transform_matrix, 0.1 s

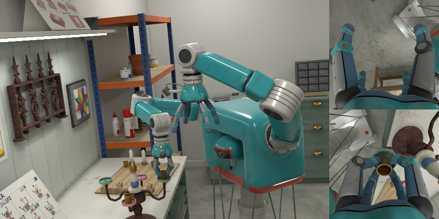R 375 -64 222, 3 -1 -100, 41 -91 2, 25, tips 0 -19 123, 19 0 123, 0 19 123, -19 0 123. L 384 274 490, 0 0 -100, 0 -100 0, 126, tips 0 73 123, 73 0 123, 0 -73 123, -73 0 123. Base. Camera 891 1271 774, -37 -91 -20, -91 39 -9
right matrix: 0.912 0.410 0.028 0.375 0.411 -0.912 -0.014 -0.064 0.020 0.024 -0.999 0.222; gripper: 0.025; thumb: 0.000 -0.019 0.123; index: 0.019 0.000 0.123; middle: 0.000 0.019 0.123; ring: -0.019 0.000 0.123
left matrix: 1.000 0.000 0.000 0.384 0.000 -1.000 0.000 0.274 0.000 0.000 -1.000 0.490; gripper: 0.126; thumb: 0.000 0.073 0.123; index: 0.073 0.000 0.123; middle: 0.000 -0.073 0.123; ring: -0.073 0.000 0.123
base: 0.000 0.000 0.000

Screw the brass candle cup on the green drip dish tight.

right matrix: 0.960 0.277 0.031 0.375 0.277 -0.961 -0.012 -0.064 0.027 0.020 -0.999 0.222; gripper: 0.028; thumb: 0.000 -0.021 0.122; index: 0.022 0.000 0.122; middle: 0.000 0.022 0.122; ring: -0.021 0.000 0.122
left matrix: 1.000 0.000 0.001 0.384 0.000 -1.000 -0.001 0.274 0.001 0.001 -1.000 0.490
